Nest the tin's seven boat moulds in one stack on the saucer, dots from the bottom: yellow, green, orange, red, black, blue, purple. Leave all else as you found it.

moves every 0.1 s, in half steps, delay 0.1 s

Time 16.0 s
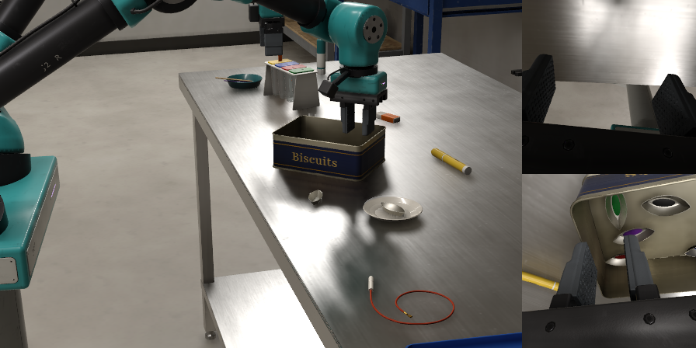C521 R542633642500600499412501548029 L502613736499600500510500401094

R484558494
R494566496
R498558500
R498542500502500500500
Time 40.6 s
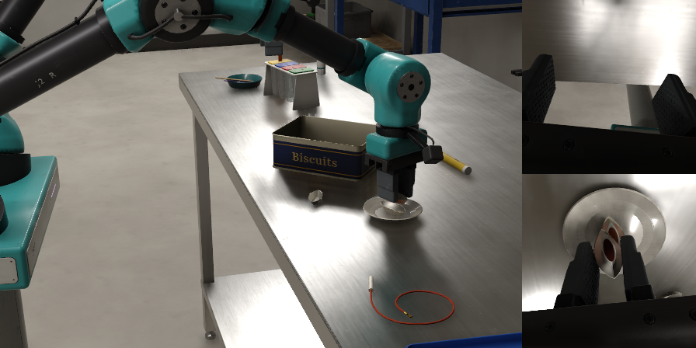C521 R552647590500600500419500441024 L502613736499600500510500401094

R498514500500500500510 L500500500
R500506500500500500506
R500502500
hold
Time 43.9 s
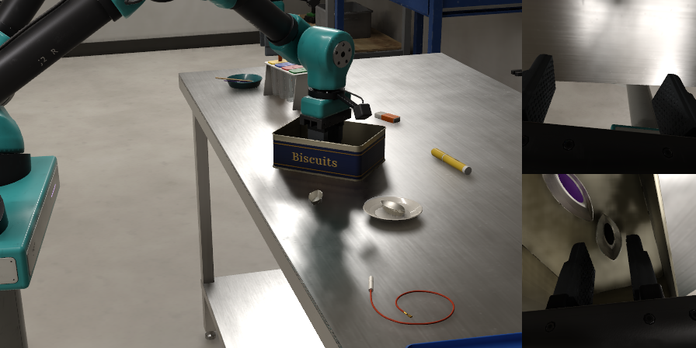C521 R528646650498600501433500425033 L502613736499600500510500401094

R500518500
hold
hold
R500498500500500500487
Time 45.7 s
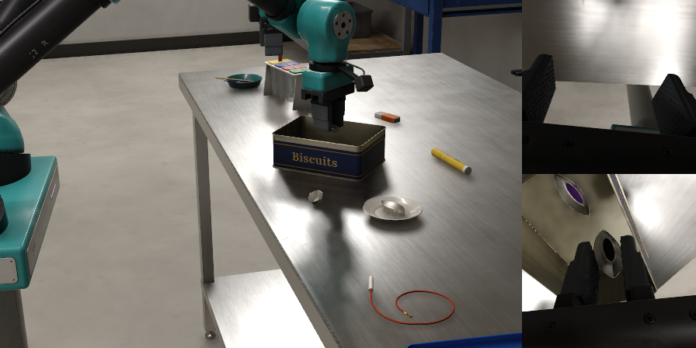C521 R529629639500600500430501429024 L502613736499600500510500401094

R510510402500508500500
R512522404500508500500
R512526406500508500500
R510530406500508500500
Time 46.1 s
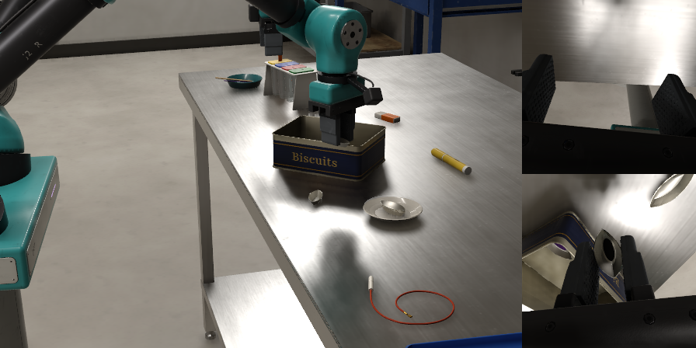C521 R532631620500600500426500433024 L502613736499600500510500401094

R512532406500508500500
R510534414500508500500
R510532422498508500500
R507524444498508500500
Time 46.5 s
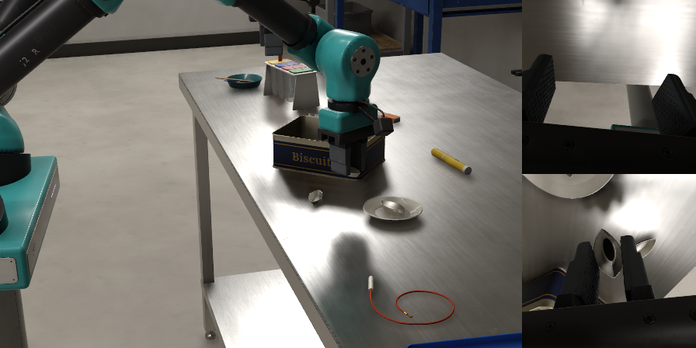C521 R535639598500600500422500438024 L502613736499600500510500401094

R505516466500508500500
R500506484
R500502496
hold
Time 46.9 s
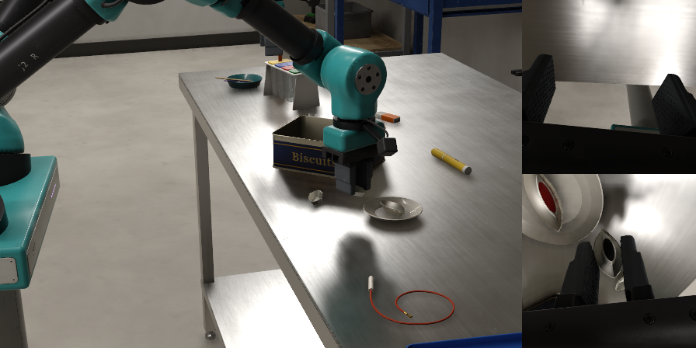C521 R536642591500600500419500441024 L502613736499600500510500401094

hold
R510500498
R522500497
R542504495
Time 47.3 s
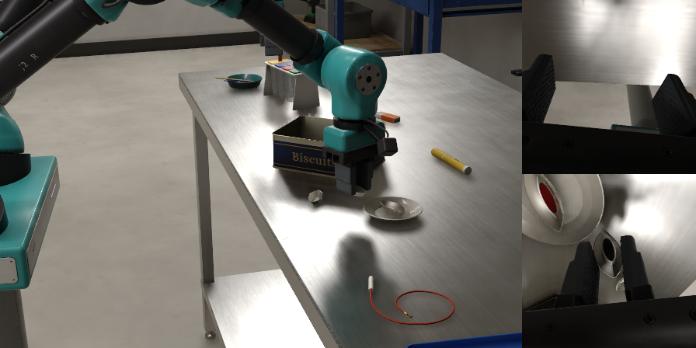C521 R536642592500600500419500441024 L502613736499600500510500401094

R558508493
R562514491
R554516491
R534520495
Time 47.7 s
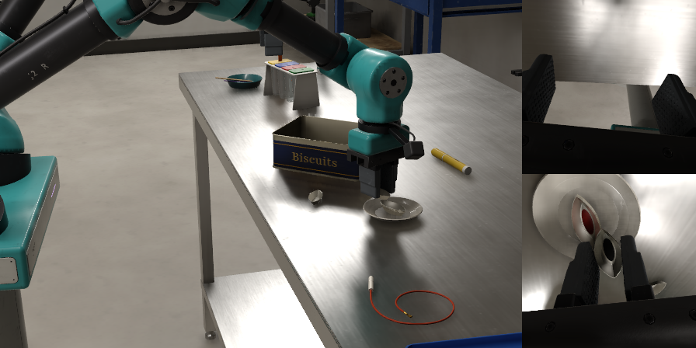C521 R547643590500600500419500441024 L502613736499600500510500401094

R514522498
R504518500
R502512500500500500510
R500504500500500500506
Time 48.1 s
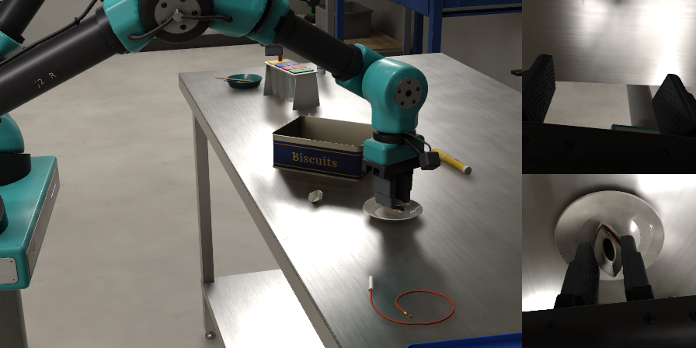C521 R552648590500600500419500441024 L502613736499600500510500401094

hold
hold
hold
hold
R500488502500498500500
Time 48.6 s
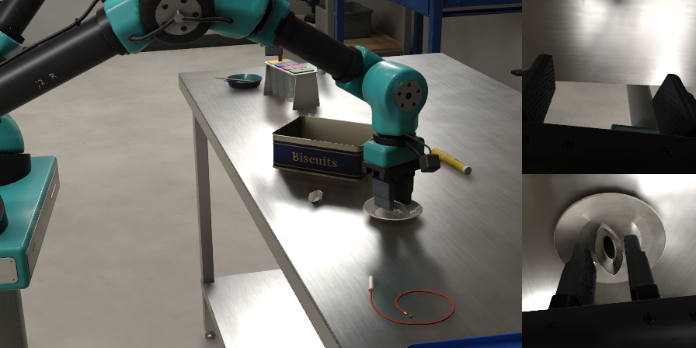C521 R552648590500600500419500441030 L502613736499600500510500401094

R500472504500494500500
R496452516502482502500
R489440532504470504492
R485438554504466504500
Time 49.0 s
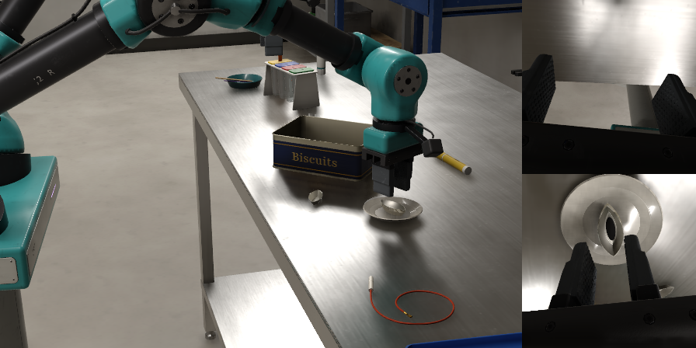C521 R551641592499600501425500434030 L502613736499600500510500401094

R478446574504464506500
R474458587504464506500
R474468589504466506500
R474476593504464506500
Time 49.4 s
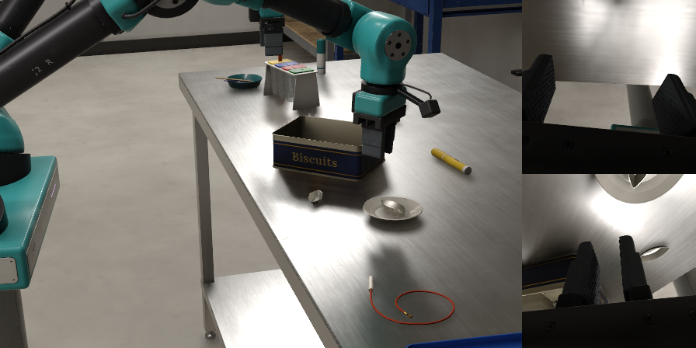C521 R546629611494600503448500415022 L502613736499600500510500401094

R474482595504464508500
R474486595504466508500
R474490595502466506500
R472494595502464506500
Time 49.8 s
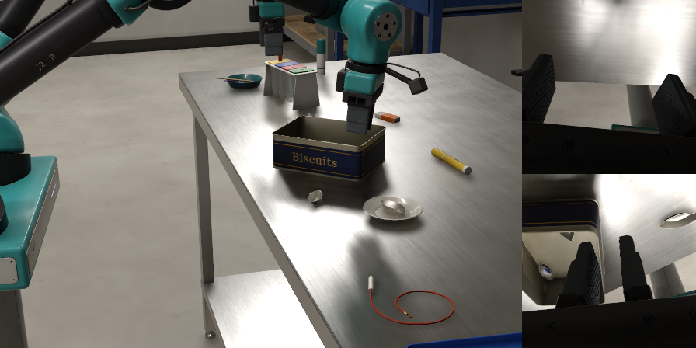C521 R540626629489599504469500405022 L502613736499600500510500401094

R472498595502464508500
R474500595502464508500
R472504595500464508500
R472508595500466506500
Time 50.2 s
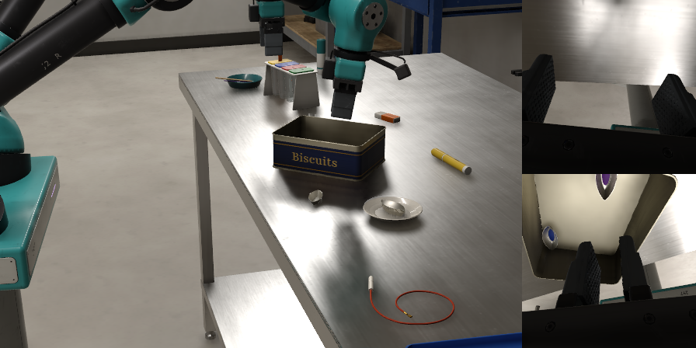C521 R533626652482598500500500400022 L502613736499600500510500401094

R474512591500466506500
R476516583500464508500
R480522572498466508500
R487522546498466506500
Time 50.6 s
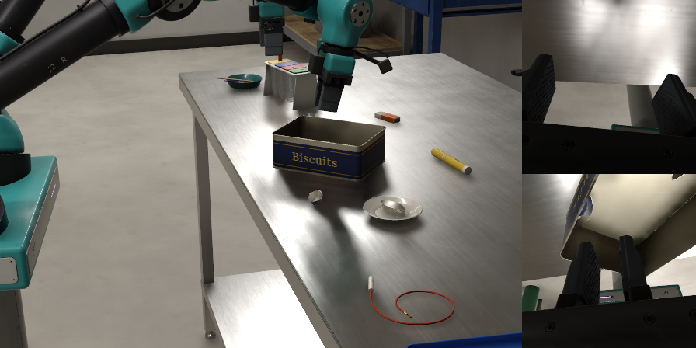C521 R528628668478597495523500403022 L502613736499600500510500401094

R493518522498470506500
R498508506500482504500
R500504502
hold
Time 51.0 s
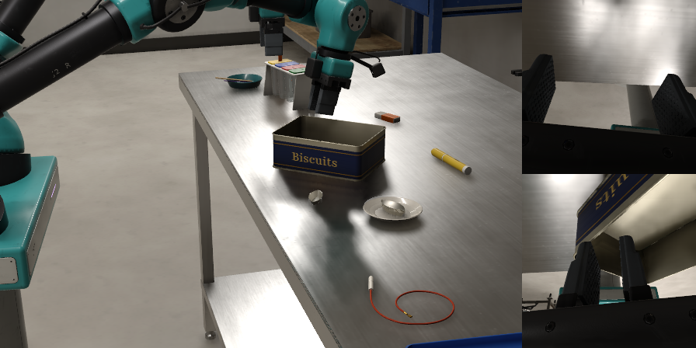C521 R527631673476597490540500408022 L502613736499600500510500401094

hold
R500498500502488494500
R500494500504474490500
R494484498506468490500
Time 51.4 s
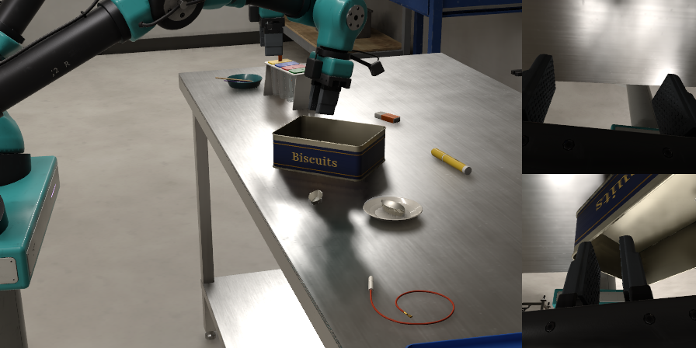C521 R527631673481598489548500412022 L502613736499600500510500401094

R488484498506468490500
R482488498506466490500
R480498498506466490500
R482512498508466490500
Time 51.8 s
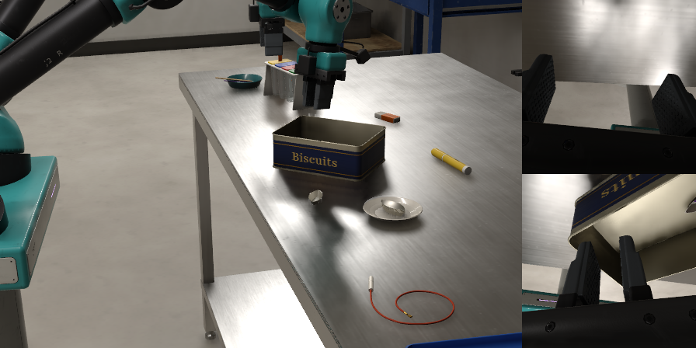C521 R524629672489599490566500425022 L502613736499600500510500401094

R488526498510466490500
R496540500510468492500
R500550502510468494500
R502556502508472494500
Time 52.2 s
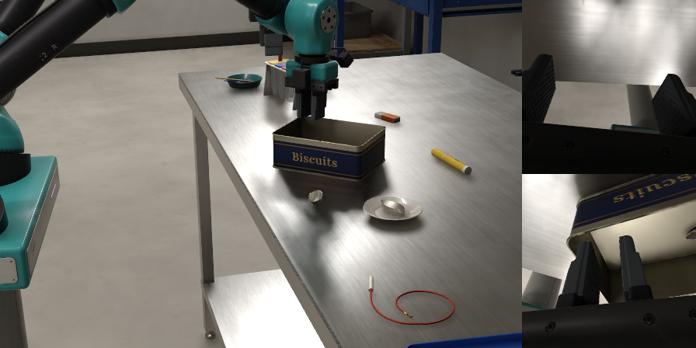C521 R522635672497600496583500444022 L502613736499600500510500401094

R502556502506480494500
R500552500504490498500
R500544500502496500500
R500528500
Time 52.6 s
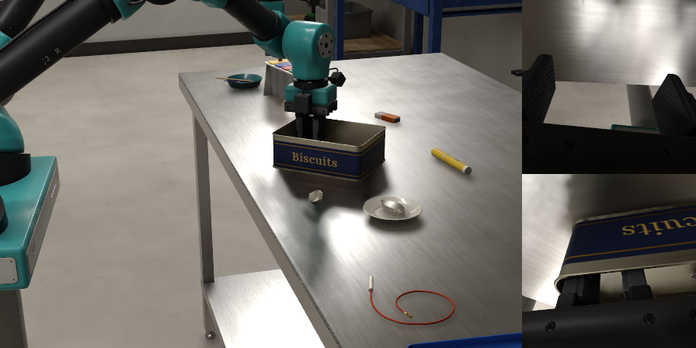C521 R522648672500600500589500455022 L502613736499600500510500401094

R500516500
R504508494
R508504488
R513504478
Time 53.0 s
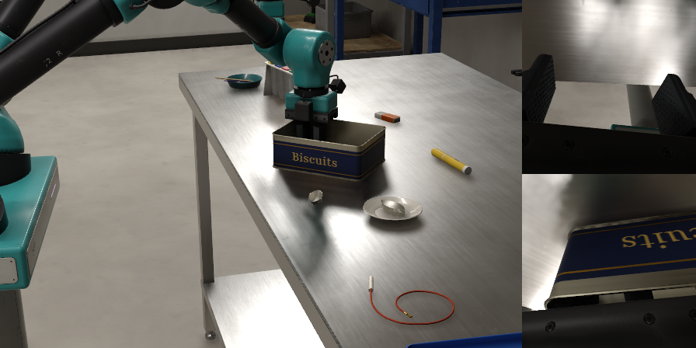C521 R523650672500600500589500455022 L502613736499600500510500401094

R517504472
R515504476
R512504482
R506498490
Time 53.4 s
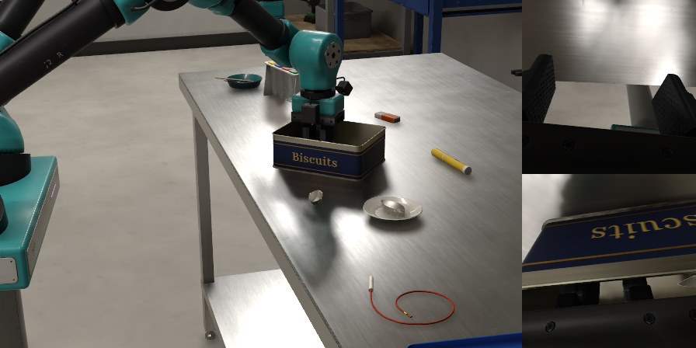C521 R526650667500600500589500455022 L502613736499600500510500401094

R502492498500500500540
R504490510500500500540
R508494516498500500540
R506500514498500500536
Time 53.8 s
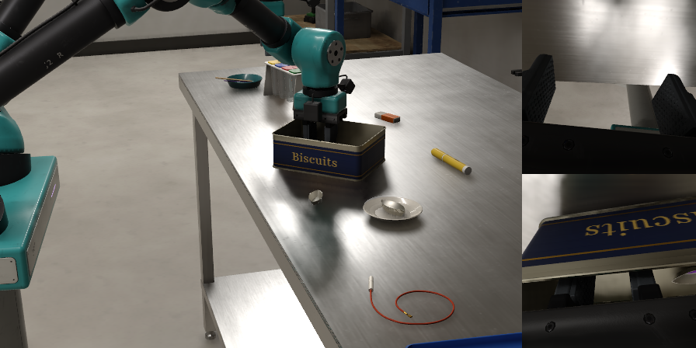C521 R527648668500600500589500455036 L502613736499600500510500401094

hold
hold
hold
hold
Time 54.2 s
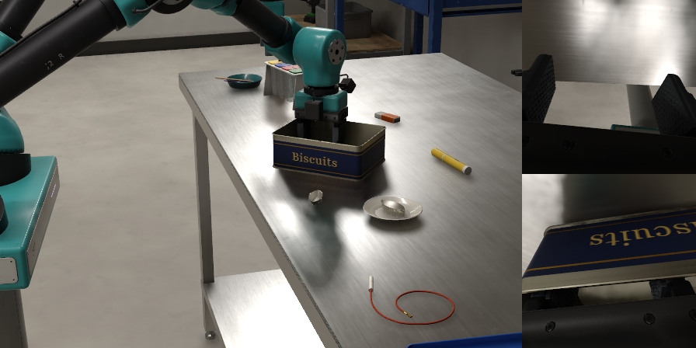C521 R527648669500600500589500455065 L502613736499600500510500401094

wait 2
R500504498500504500500
R500508498500506500500
R500510498
R500510500
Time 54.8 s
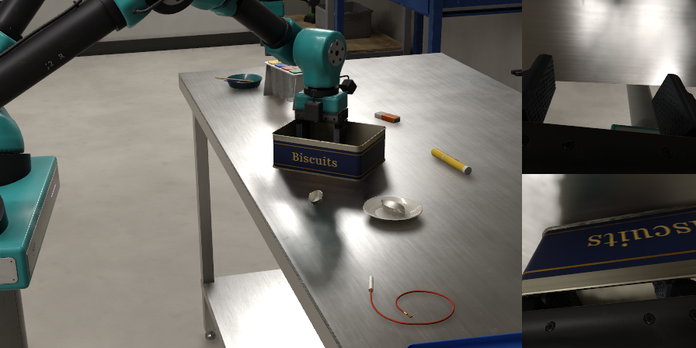C521 R527649669500600500588500452067 L502613736499600500510500401094

hold
hold
R500498500502500500487
hold
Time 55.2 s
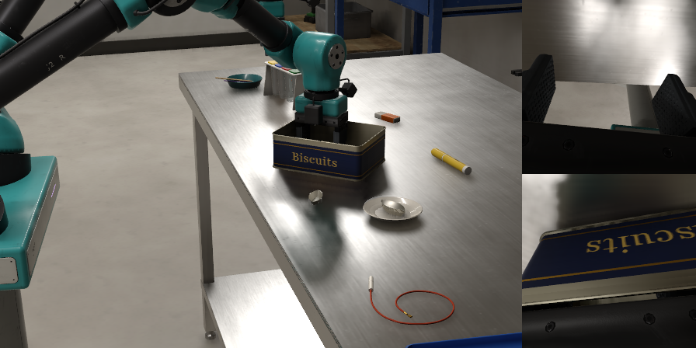C521 R527650669500600500588500452067 L502613736499600500510500401094

R500500500
hold
hold
hold
R500488500
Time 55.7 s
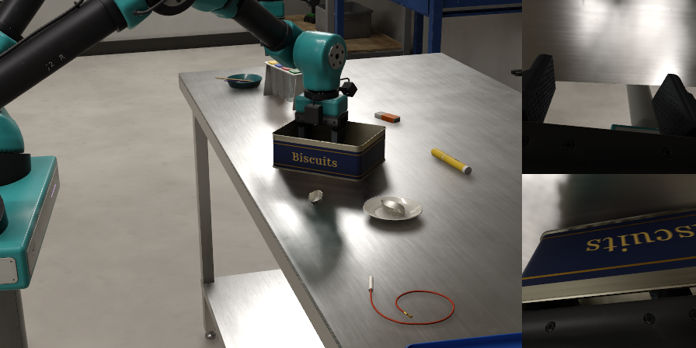C521 R527650669500600500588500452059 L502613736499600500510500401094

R502470496
R509448478
R513438456498502500500
R522440432500504500500
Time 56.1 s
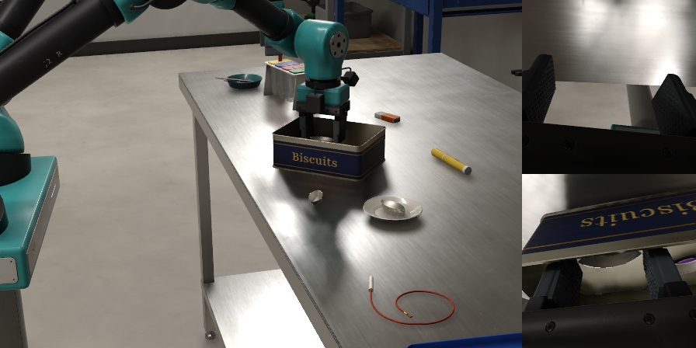C521 R529641664500600500588500452059 L502613736499600500510500401094

R526450415500506500500
R530462403500512500500
R530472403498516500500
R532480401498518500500
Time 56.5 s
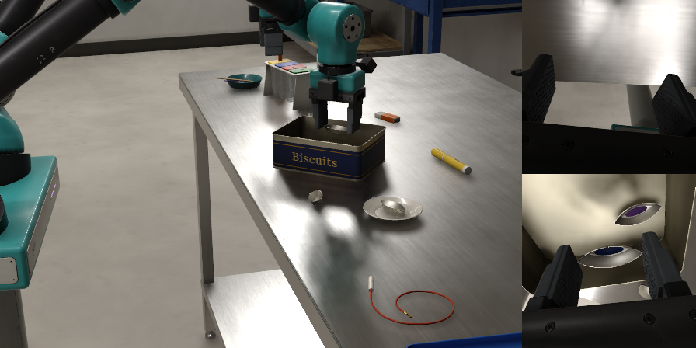C521 R534632647500600500584500446059 L502613736499600500510500401094

R532486399500520500500
R532492397500520500500
R532498397500518500500
R532506401500518500500
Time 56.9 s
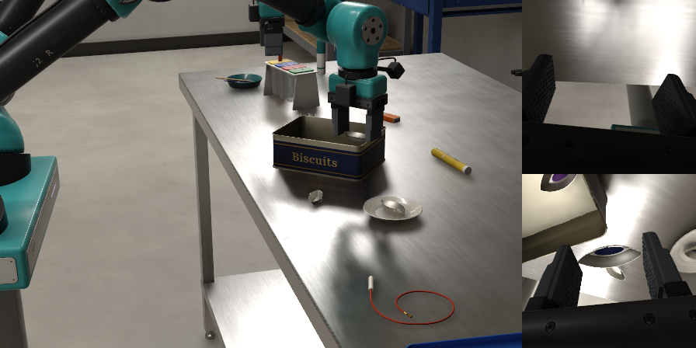C521 R543630622500600500575500434059 L502613736499600500510500401094

R530516403500518500500
R526534415500518500500
R522548430498518500500
R513546462498518498500
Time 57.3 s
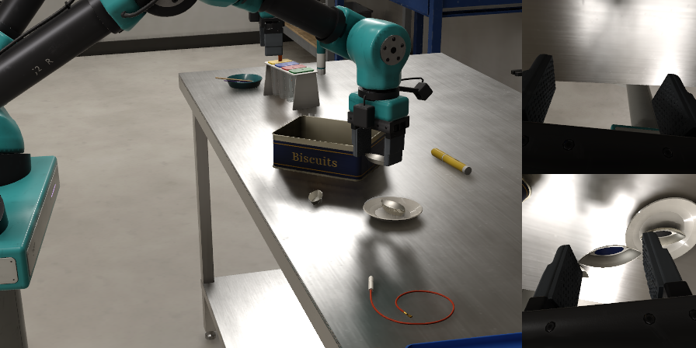C521 R549636604500600500565500424059 L502613736499600500510500401094

R506536486500518498500
R502518498500512500500
hold
hold
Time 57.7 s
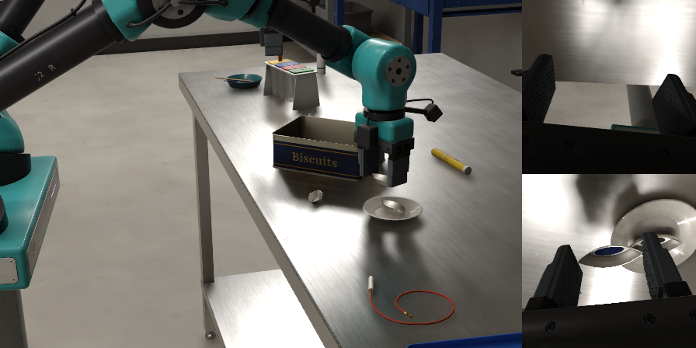C521 R549641602500600500558500419059 L502613736499600500510500401094

hold
R502502488
R505506472
R509512452
R513516442
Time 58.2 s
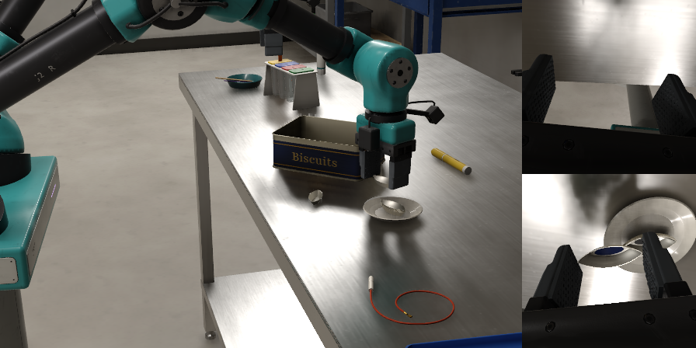C521 R550642599500600500558500419059 L502613736499600500510500401094

R511522452
R507522476
R502520490
R500514496500500500510
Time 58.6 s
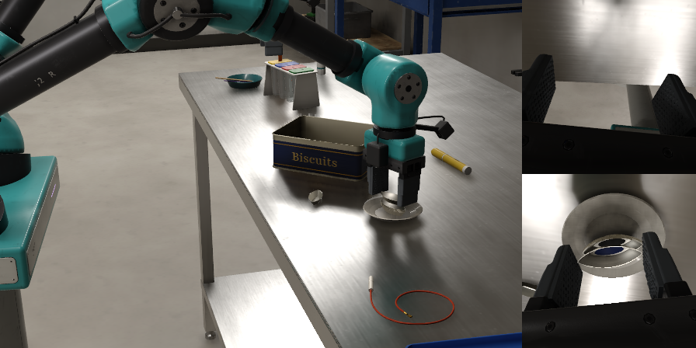C521 R552647590500600500558500419059 L502613736499600500510500401094

R500506500500500500507
hold
hold
hold
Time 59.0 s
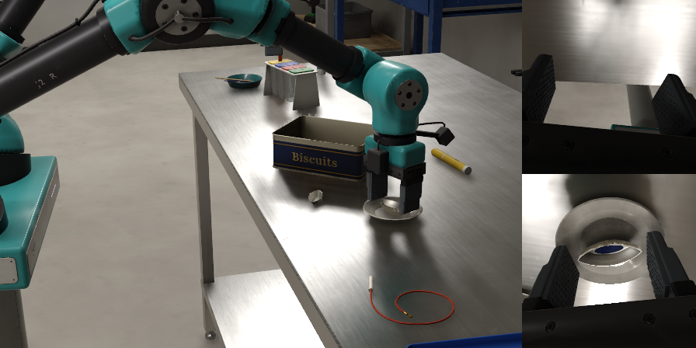C521 R552648589500600500558500419066 L502613736499600500510500401094

hold
R500486500500502498500
R498470506500506498500
R493452526500514500500
R487444550500522502466
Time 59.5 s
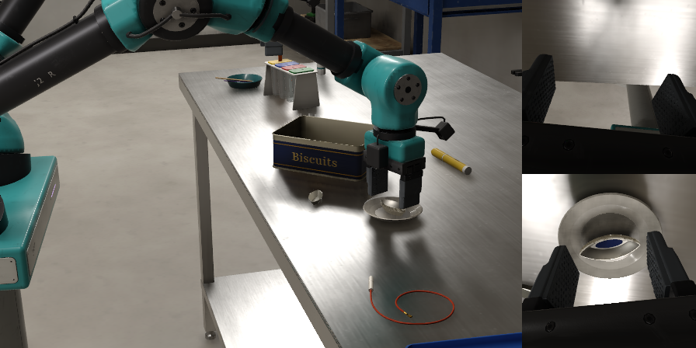C521 R552645590501600500556499417066 L502613736499600500510500401094

R480448574500526500500
R476464591500526500500
R474478603500526500500
R474486603502526500500
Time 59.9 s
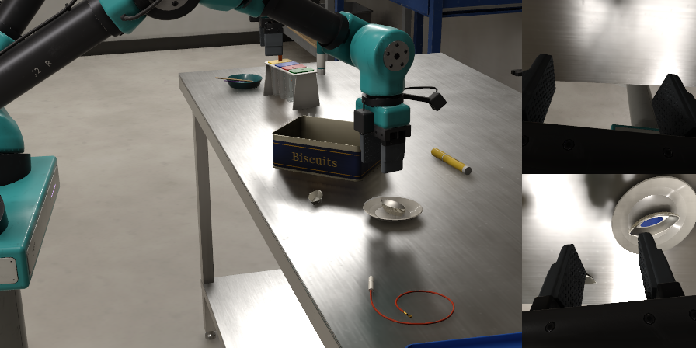C521 R548634605500600500541499409048 L502613736499600500510500401094

R472492603502526500500
R472496601500526500500
R474500599500526500500
R478502590502526500500
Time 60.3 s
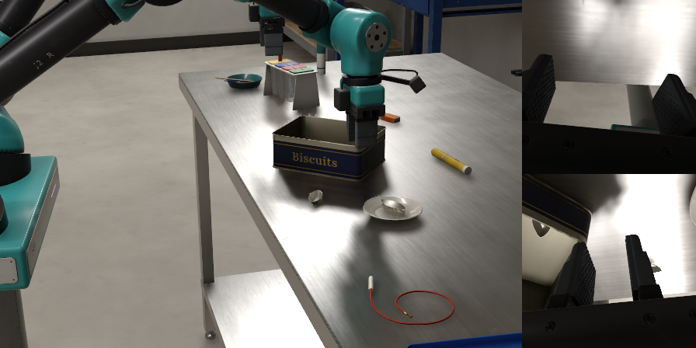C521 R542632627501600500522499402032 L502613736499600500510500401094

R484502566502526500500
R491502538500524500500
R496502518500514500500
hold
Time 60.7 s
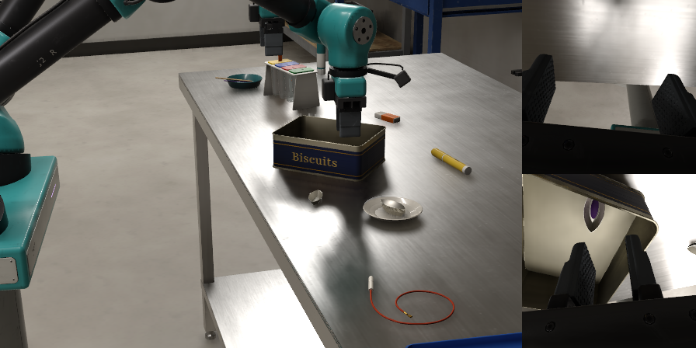C521 R538633642501600500502500400032 L502613736499600500510500401094

hold
hold
R504510502500516500500
R510524508502530500500
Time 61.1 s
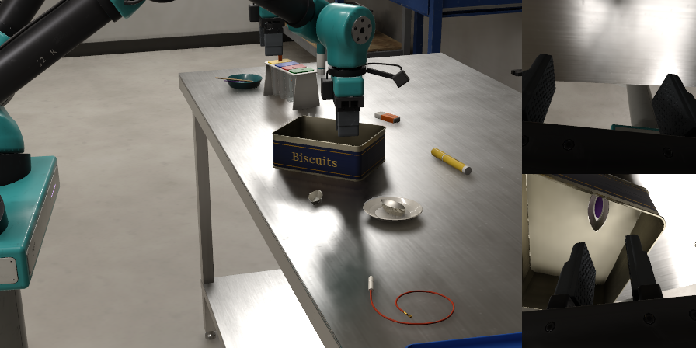C521 R538633643501600500496500400032 L502613736499600500510500401094

R516550512502536500500
R516568512500536500500
R510566508500530500500
R504548504500522500500
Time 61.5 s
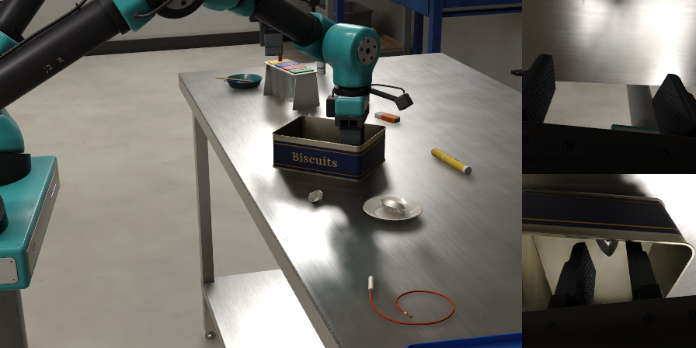C521 R541644645500600500473500404032 L502613736499600500510500401094

R502532502500512500500
R500520500
hold
hold
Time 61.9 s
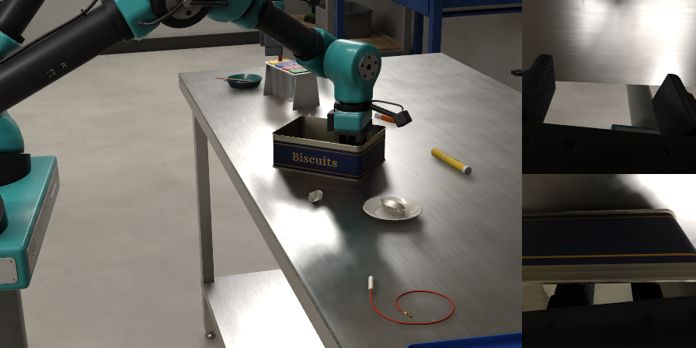C521 R541651645500600500466500406032 L502613736499600500510500401094

hold
R500500500500500500488
hold
hold
hold
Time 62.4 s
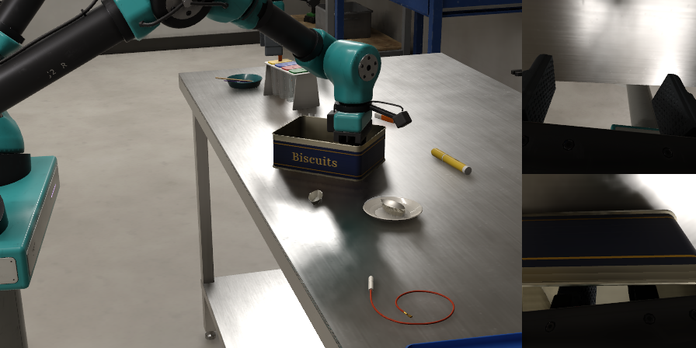C521 R541650645500600500466500406024 L502613736499600500510500401094

hold
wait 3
R500486500500502500500
R500466500500504500500
R500436500500510500500
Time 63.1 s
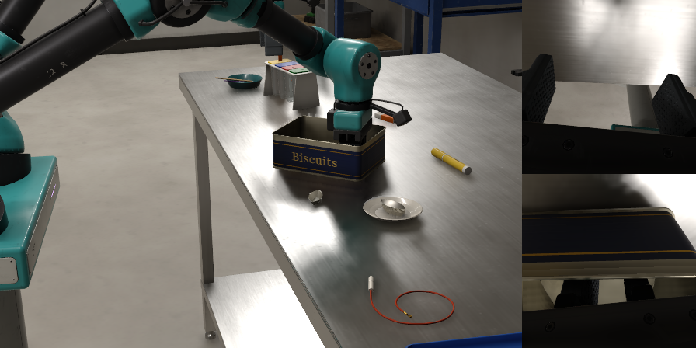C521 R541648645500600500465500406024 L502613736499600500510500401094

R502416496500518500500
R511418476500522500500
R521432450500522500500
R532460423500522502500
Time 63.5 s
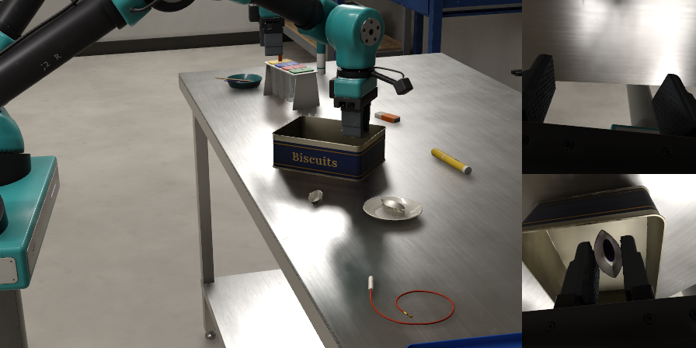C521 R543631640500600500451500413024 L502613736499600500510500401094

R538480407500522500500
R542502399500522500500
R542512397500522500500
R542524399500522500500
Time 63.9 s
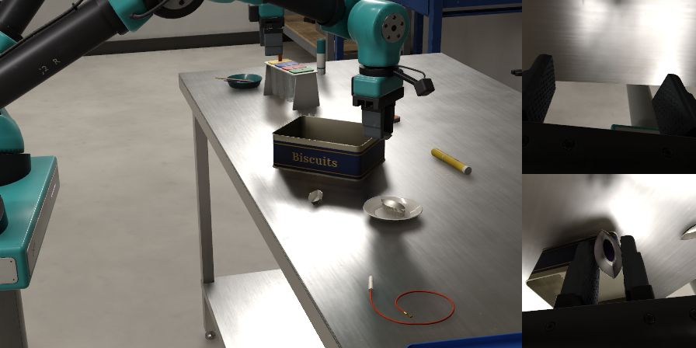C521 R552629619500600500438500422024 L502613736499600500510500401094

R542528401500522500500
R540536409500522500500
R534542421500522498500
R523540447498522498500
